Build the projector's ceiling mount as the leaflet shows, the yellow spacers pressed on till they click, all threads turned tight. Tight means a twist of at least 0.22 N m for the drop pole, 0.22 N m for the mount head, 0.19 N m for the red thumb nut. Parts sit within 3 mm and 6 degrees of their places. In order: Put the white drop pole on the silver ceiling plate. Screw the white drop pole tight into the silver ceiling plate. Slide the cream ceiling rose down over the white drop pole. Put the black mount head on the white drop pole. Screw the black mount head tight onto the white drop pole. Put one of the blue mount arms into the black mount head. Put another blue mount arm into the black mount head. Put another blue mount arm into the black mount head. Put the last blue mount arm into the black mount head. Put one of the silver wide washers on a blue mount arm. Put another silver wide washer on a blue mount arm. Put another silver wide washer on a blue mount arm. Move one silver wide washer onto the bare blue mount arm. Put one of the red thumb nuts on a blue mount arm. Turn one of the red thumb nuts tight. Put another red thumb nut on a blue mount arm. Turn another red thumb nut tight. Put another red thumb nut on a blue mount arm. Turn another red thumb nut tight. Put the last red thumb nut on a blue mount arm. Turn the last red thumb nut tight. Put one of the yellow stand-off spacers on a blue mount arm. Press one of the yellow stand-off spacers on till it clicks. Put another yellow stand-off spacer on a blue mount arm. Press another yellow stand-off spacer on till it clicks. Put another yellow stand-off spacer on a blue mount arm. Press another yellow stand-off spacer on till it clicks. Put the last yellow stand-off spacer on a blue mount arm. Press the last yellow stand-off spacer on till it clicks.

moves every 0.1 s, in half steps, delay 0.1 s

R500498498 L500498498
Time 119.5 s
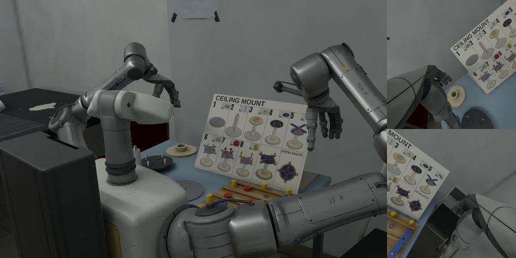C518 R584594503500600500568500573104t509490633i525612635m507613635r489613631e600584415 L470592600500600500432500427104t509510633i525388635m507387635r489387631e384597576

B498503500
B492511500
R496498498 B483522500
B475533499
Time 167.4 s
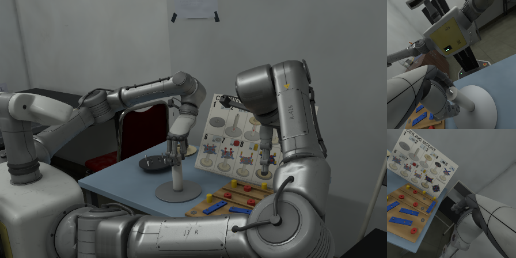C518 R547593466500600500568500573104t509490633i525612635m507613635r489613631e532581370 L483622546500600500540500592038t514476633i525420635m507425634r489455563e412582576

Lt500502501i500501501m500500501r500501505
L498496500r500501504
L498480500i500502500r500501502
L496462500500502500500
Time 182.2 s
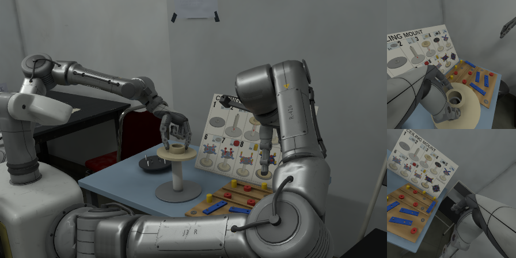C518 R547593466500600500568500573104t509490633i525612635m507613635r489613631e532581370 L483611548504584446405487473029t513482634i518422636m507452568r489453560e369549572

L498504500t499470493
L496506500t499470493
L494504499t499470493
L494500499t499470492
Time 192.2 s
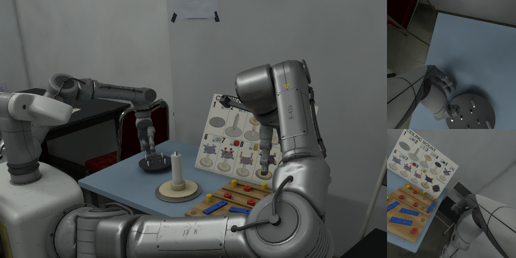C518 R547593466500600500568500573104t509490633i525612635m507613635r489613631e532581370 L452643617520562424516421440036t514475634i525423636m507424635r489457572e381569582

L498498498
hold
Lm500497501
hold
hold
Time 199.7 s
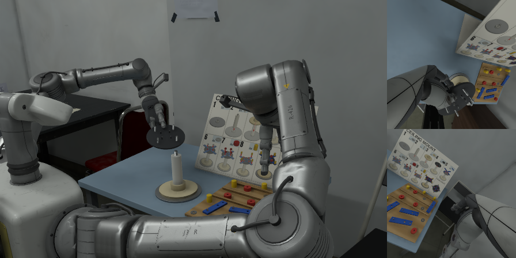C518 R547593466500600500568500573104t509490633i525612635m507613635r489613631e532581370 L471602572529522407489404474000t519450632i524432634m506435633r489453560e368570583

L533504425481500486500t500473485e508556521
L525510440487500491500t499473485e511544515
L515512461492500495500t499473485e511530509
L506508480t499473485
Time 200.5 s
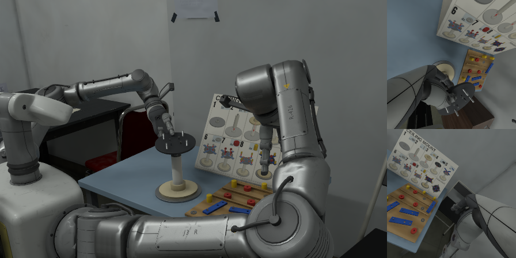C518 R547593466500600500568500573104t509490633i525612635m507613635r489613631e532581370 L478604557529509405482403485000t519450632i524432634m506435633r489453560e369578586

Lt499473485
Lt499473485
Lt498473485m500508497
Lt498473485
Lt498473484
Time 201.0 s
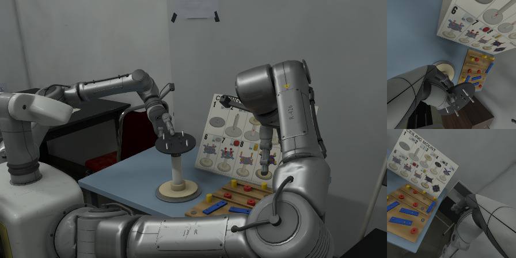C518 R547593466500600500568500573104t509490633i525612635m507613635r489613631e532581370 L478604557529509405482403486000t519450632i524432634m506435633r489453560e370579586

Lt498473484
Lt498473485i500511497
L496500500492500499500t498473485
L496510502474500500500t498473485e507554515
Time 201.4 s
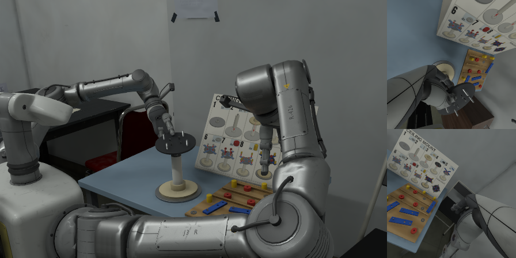C518 R547593466500600500568500573104t509490633i525612635m507613635r489613631e532581370 L478604557529508405482403486000t519450632i525432634m506434633r489453560e370579586

L495516506466500501500t498473484i499510497e508576519
L495512508476500500500t498473484e507556513
Lt498473484
Lt498473484
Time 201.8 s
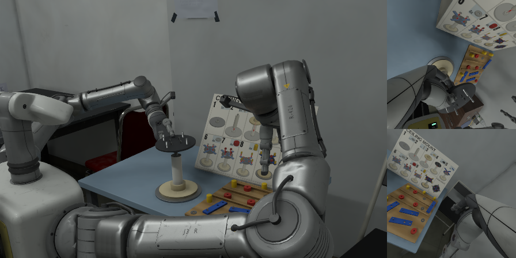C518 R547593466500600500568500573104t509490633i525612635m507613635r489613631e532581370 L478606558529492405482402503000t519450632i526432634m506434633r489453560e370589589

Lt498472484
Lt498472484
Lt498472484
Lt497472484
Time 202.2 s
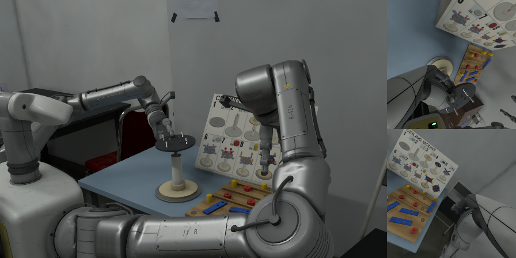C518 R547593466500600500568500573104t509490633i525612635m507613635r489613631e532581370 L478606558529492405482402502000t519450632i526432634m506434633r489453560e370589589

Lt497472484
Lt497472484
Lt497472484
L498500500t497472484
L498502500t497472484m500508498
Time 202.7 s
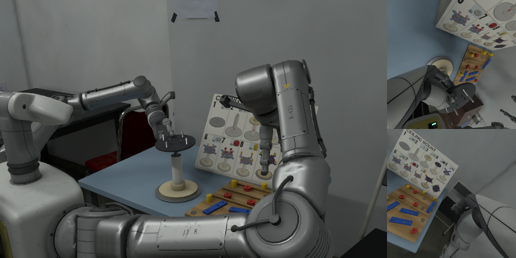C518 R547593466500600500568500573104t509490633i525612635m507613635r489613631e532581370 L478606558529492405482402502000t519450632i526432634m506434633r489453560e370589589

L498504498t497472484e504518502
L498504498t497472484e508526505
L498504500t497472484m500509497e504520502
L496504500t497472484e506512503
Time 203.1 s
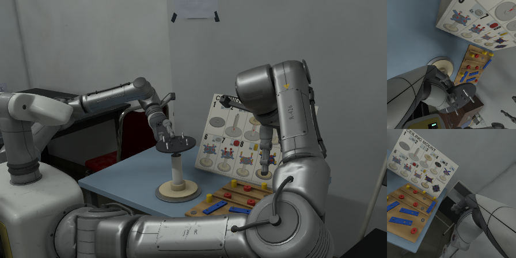C518 R547593466500600500568500573104t509490633i525612635m507613635r489613631e532581370 L478607558529492405482402502000t519450632i526432634m507434633r489453560e370591589

L496504500t497472484
L498504498t497472484
L498506498t497473484
L498506498t497472484i498510497m499510497
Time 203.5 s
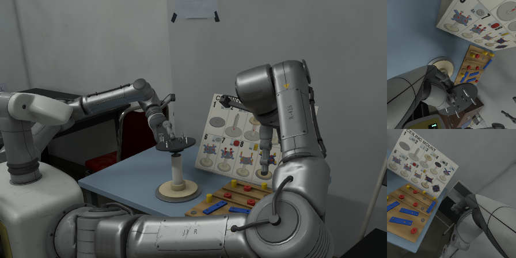C518 R547593466500600500568500573104t509490633i525612635m507613635r489613631e532581370 L478608558529492405482402503000t519449632i526432634m507434633r489453560e370593590

L498506500t497472485i498511497
L498504500t497473485
L496504498t497473485
Lt497473485i499513496m500511496
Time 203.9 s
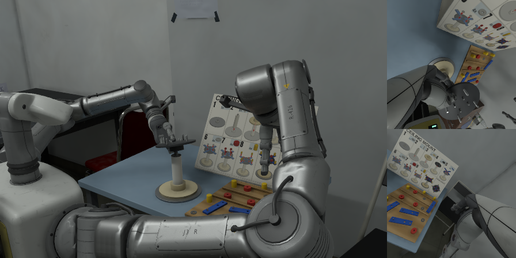C518 R547593466500600500568500573104t509490633i525612635m507613635r489613631e532581370 L478610558529492405482402503000t519448632i525431635m506434634r489453560e370594590

Lt496473485
L498496500t496473485
Lt496473485m499512495
Lt496474485
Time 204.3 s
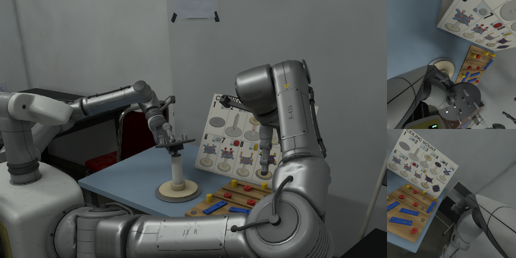C518 R547593466500600500568500573104t509490633i525612635m507613635r489613631e532581370 L478610558529492405482402503000t519448632i526431635m507433635r489453560e370594590

L498498498t496474485
Lt496474485
Lt496474485
Lt497486494i499507498m500506498
Lt500499500i500501500m500501500
L498496500t500501500i500499500m500499500
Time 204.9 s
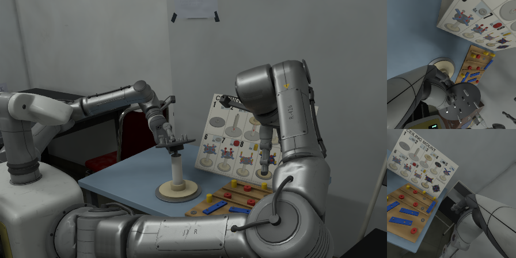C518 R547593466500600500568500573104t509490633i525612635m507613635r489613631e532581370 L478610558529492405482402503002t519450633i526431635m507433635r489453560e370594590

hold
Lt500500499i500499500m500499500
Li500499500m500499500
Lt499504500i500495500m500495500
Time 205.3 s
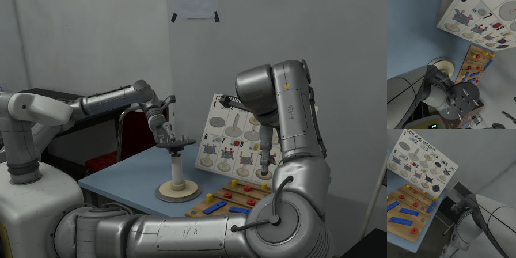C518 R547593466500600500568500573104t509490633i525612635m507613635r489613631e532581370 L478609558529492405482402503005t518451632i526429635m507432635r489453560e370594590

Lt497517501i500491500m500491500r500502505
Lt497520501m500493500
Lt498514501m500497500r500501506
L493498507t499508501i499500501m500501501r500501506
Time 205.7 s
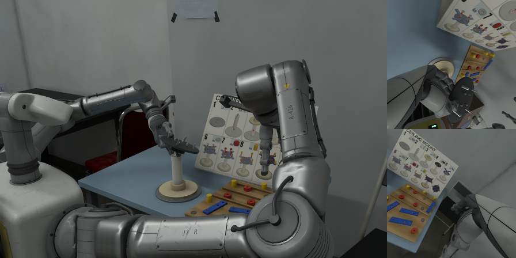C518 R547593466500600500568500573104t509490633i525612635m507613635r489613631e532581370 L478609558529492405482402503030t515469633i526421635m507424635r489455565e370594590

L490498525t499503501i499499501m500500501r500502506
L484498541t500499500i499500500
L482498547t501487498i500506499m499505498r500501500
L482498547t500499500i500502500m500502500r500500501
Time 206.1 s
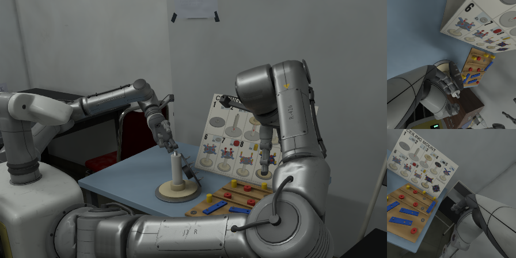C518 R547593466500600500568500573104t509490633i525612635m507613635r489613631e532581370 L476609564529492405482402503033t515472634i525420635m507424636r489457571e369594590

L484498543i500504500m500501500
L487498531t499506501i500503500r500500501
hold
hold
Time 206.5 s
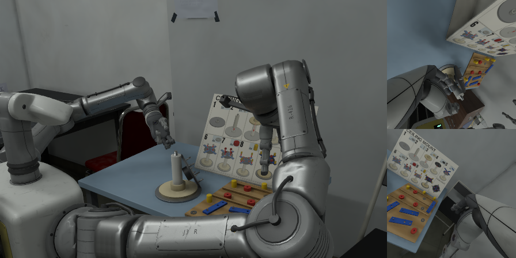C518 R547593466500600500568500573104t509490633i525612635m507613635r489613631e532581370 L473609571529492405482402503029t515471634i525426635m507426635r489457572e369595590

Lt500501500
hold
L498500500
hold
L500504500501498506500t500501500i500499500m500499500
L504512500505494514500
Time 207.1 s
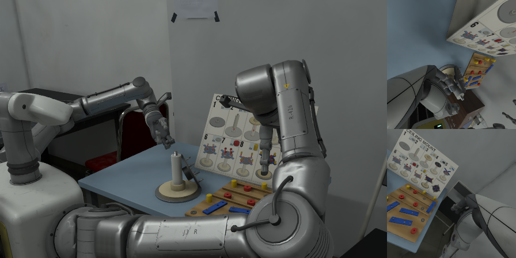C518 R547593466500600500568500573104t509490633i525612635m507613635r489613631e532581370 L473610571529492405482402503030t515472634i525426635m507426635r489457572e369595590

L508520501508488529500
L508526501510480545500
L508528499509474557500
L508528499507474561500e541460490
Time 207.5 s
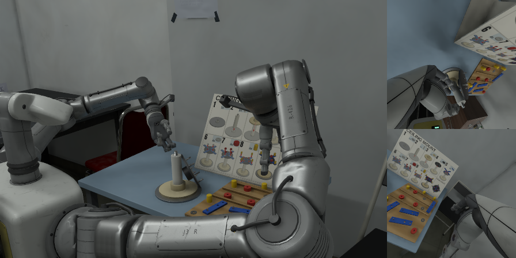C518 R547593466500600500568500573104t509490633i525612635m507613635r489613631e532581370 L475614572538503407502400498032t515473634i525426635m507425635r489457572e372591589

L510528499503474562500e549464486
L510528499499474562500e556472485
L510530497495474560500
L512532497491474559500
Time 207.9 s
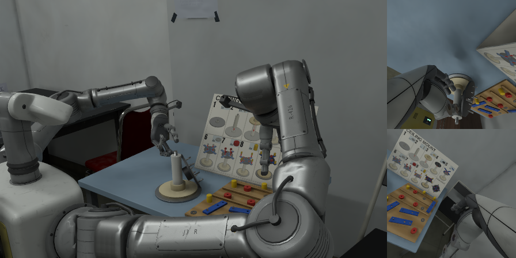C518 R547593466500600500568500573104t509490633i525612635m507613635r489613631e532581370 L478621572549524416545411501032t515473634i525425635m507425635r489457572e380584587

L515532491490478549500
L517528485491486533500
L512520483494492518500
L505508490
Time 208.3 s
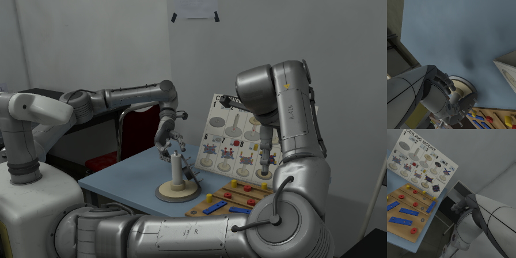C518 R547593466500600500568500573104t509490633i525612635m507613635r489613631e532581370 L482629571550537422573433516032t515473634i525425635m507425635r489457572e393584584

hold
hold
hold
hold
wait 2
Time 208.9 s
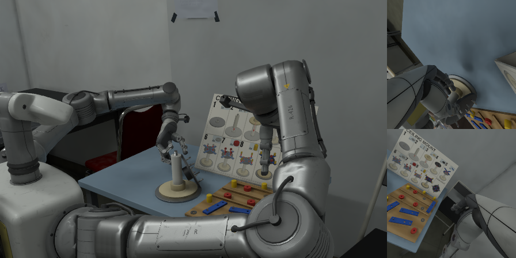C518 R547593466500600500568500573104t509490633i525612635m507613635r489613631e532581370 L483630570551537422573434516032t515473634i525425635m507425635r489457572e393585584

L503504488
L510508479
L517512471
L516510473
L514510473
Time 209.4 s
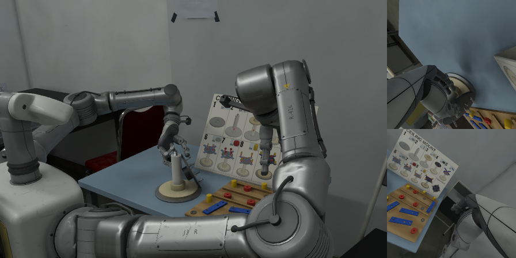C518 R547593466500600500568500573104t509490633i525612635m507613635r489613631e532581370 L485631566551537422573434516032t515473634i525425635m507425635r489457572e395585584

L512510475
L510508481
L507506487t500498500i500501500m500502500
L503502492t501495500i500504500m500505500
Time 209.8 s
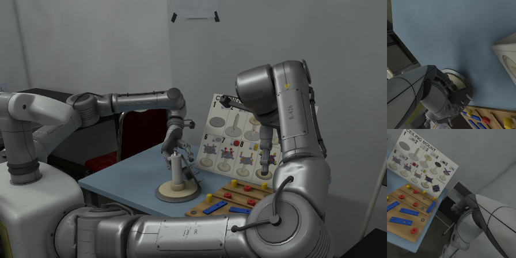C518 R547593466500600500568500573104t509490633i525612635m507613635r489613631e532581370 L488634561551537422574434516032t515473634i525425635m507425635r489457572e397586583

L498500496i500504500
Lt501496500i500504500m500505500
Lt501496500i500504500m500505500
Li500504500m500505500
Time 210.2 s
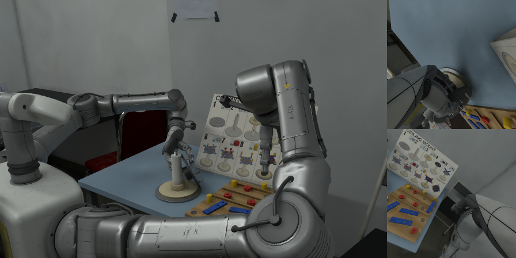C518 R547593466500600500568500573104t509490633i525612635m507613635r489613631e532581370 L489634560551537422573434516022t515468634i525430635m507431635r489457572e397586583

Lt501496500i500504500m500505500
Lt501496500i500505500m500505500
Li500505500m500505500
Lt501496500i500505500m500505500
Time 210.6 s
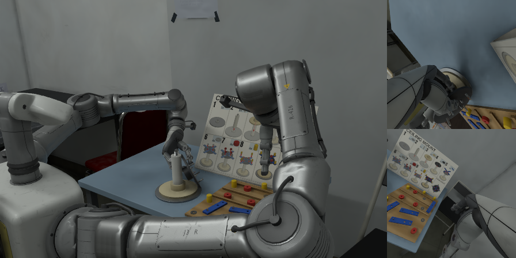C518 R547593466500600500568500573104t509490633i525612635m507613635r489613631e532581370 L489634560551537422573434516011t516463634i525435635m507437635r489457572e397586583

Li500505500m500505500
Lt500500499i500501500m500501500
Lt502482493i498509496m499507495r500500498
Lt505463482i496517492m498516490r500500497
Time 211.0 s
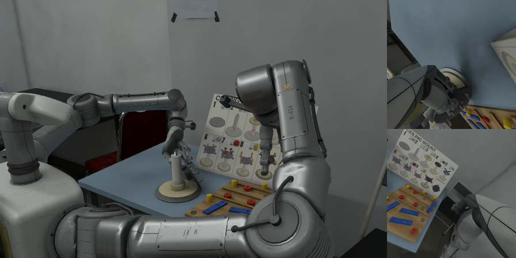C518 R547593466500600500568500573104t509490633i525612635m507613635r489613631e532581370 L489634560551537422573434516005t516462634i526439636m507442636r489457572e397586583

Lt507454472i495524487m498521486r500500497
Lt506456473r500500497
Lt506456473i496525488m496523486r500500497
Lt506457473m497523485r500500497
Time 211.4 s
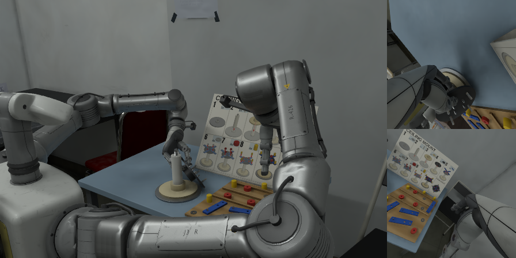C518 R547593466500600500568500573104t509490633i525612635m507613635r489613631e532581370 L489635560551537422574434516000t517457633i525440635m507443634r489457568e397586583

Lt506457474r500500497
Lt506457474i496525487r500499497
Lt506457474r500499497
L500490500t505458474r500499497
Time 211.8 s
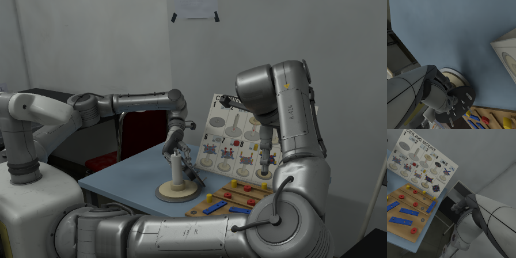C518 R547593466500600500568500573104t509490633i525612635m507613635r489613631e532581370 L489634560551537422574434516000t517457633i524440635m507443635r489456564e397586583

L504474500t505457474r500499498
L506458501t505457473r500499499e519480490
L510448503t505457473r500498499
L510444503t505457473
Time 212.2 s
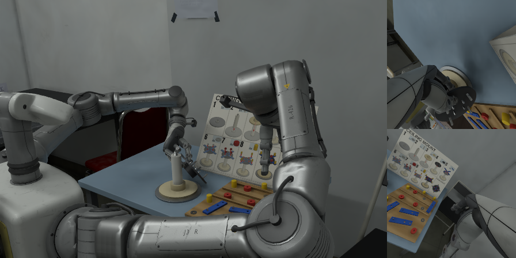C518 R547593466500600500568500573104t509490633i525612635m507613635r489613631e532581370 L490630561551537422574434516000t517457633i525440635m507443635r489455561e398584582

L510444505t505457473
L506456505t505458473
L502476500t505458473
Lt505458474
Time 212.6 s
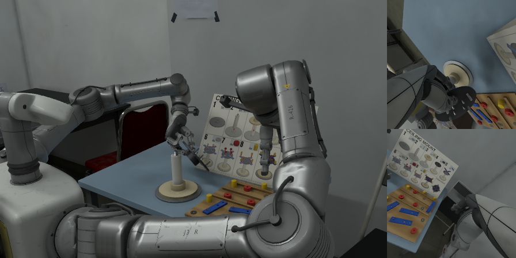C518 R547593466500600500568500573104t509490633i525612635m507613635r489613631e532581370 L493619562551538422574434516000t517457633i525440635m507443635r489453560e402579580

Lt505458474
Lt505458474
Lt505458474
Lt505458474
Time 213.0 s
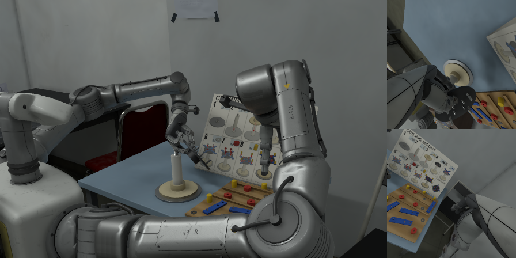C518 R547593466500600500568500573104t509490633i525612635m507613635r489613631e532581370 L493619561551537422574434516000t517457633i525440635m507443635r489453560e402579580

Lt505458474m497524484
Lt505458474
Lt505458474
Lt504458474
L496488500500502496500t504458474
L494472499501502492500t504458474
L488460497503502484500t504458474
L482458496508504473500t504458474
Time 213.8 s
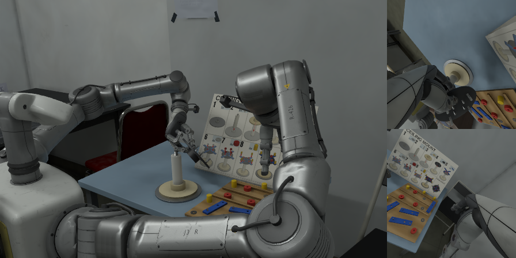C518 R547593466500600500568500573104t509490633i525612635m507613635r489613631e532581370 L492616561551536422571432515000t517457633i526440635m507443635r489453560e399578580

L478464496511504463500t504458474
L478470494512504459500t504458474
L478474494510504459500t504458474
L478476496507506461500t504458474e437500512
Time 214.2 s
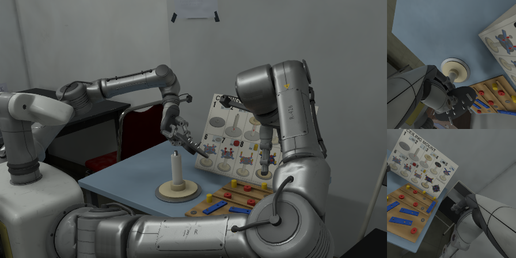C518 R547593466500600500568500573104t509490633i525612635m507613635r489613631e532581370 L490610560557530423555417508000t517457633i526440635m507443635r489453560e389576583

L478478496507506461500t504458474
L476480494508504459500t504458475
L474484494508504459500t504458474
L472486494506504458500t504458474
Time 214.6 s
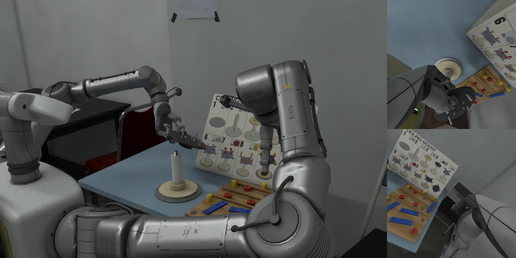C518 R547593466500600500568500573104t509490633i525612635m507613635r489613631e532581369 L486605559561518422529404501000t517457633i525441635m507443635r489453560e375576585

L470488493504504458500t504458474
L466494493504504458500t504458475
L465502491503504464500t504458475
L469510491502504472500t504458475
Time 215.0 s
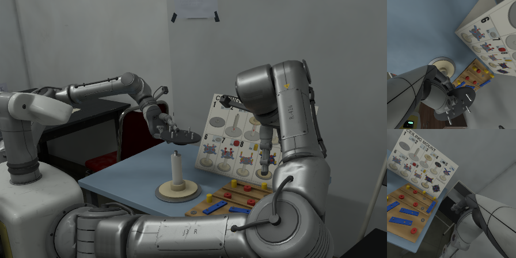C518 R547593466500600500568500573104t509490633i525612635m507613635r489613631e532581370 L481603558561503421500400496000t517457633i525441635m507443635r489453560e360581587

L478512494500502482500t504458475
L488506497499502492500t504458475
Lt504458475
Lt504458475
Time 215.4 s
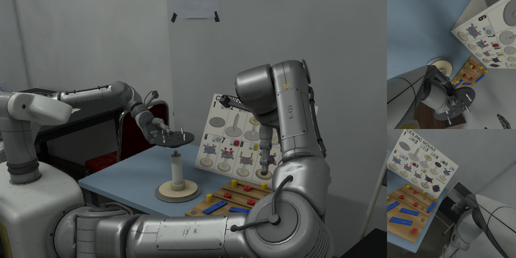C518 R547593466500600500568500573104t509490633i525612635m507613635r489613631e532581370 L476605557560495420485401495000t517457633i525441635m507443635r489453560e353585587

Lt504458475
Lt503458475
Lt503458475
Lt503458475
Lt503458475
Lt503458475
Lt503458475
Lt503458475
Lt503458475
L498502500t503458475
L500510500t503458475
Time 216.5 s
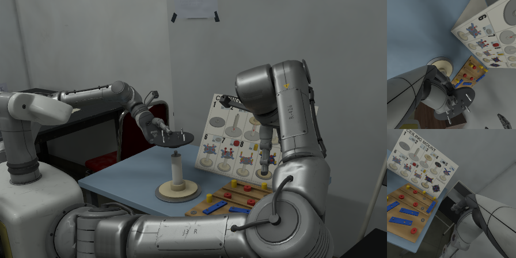C518 R547593466500600500568500573104t509490633i525612635m507613635r489613631e532581370 L476605557559495420486401495000t517457633i525441635m507443635r489453560e353585587

L502514500498500502500t503458475
L502516500498500504500t503458475
L502512500t503458475
Lt503458475
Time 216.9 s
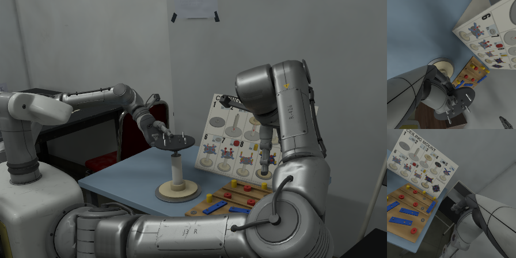C518 R547593466500600500568500573104t509490633i525612635m507613635r489613631e532581370 L477608557559496420488401496000t517457633i525441635m507443635r489453560e354586588

Lt503458475
Lt503458475
Lt503458475m497524483
Lt503458475
Lt503458475m497524484
